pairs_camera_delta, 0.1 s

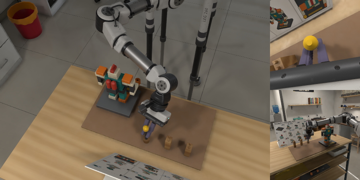R 44 167 1034, -30 85 43, -80 -47 38, 11. Base. Camera 1025, -5 -56 -82

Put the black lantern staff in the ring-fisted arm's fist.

position x=+0 y=-4 z=-6 rotation rx=+0.1 ry=-0.1 rz=+0.2 grip=-11 | base forward=+0 left=+0 turn_left=+0.0
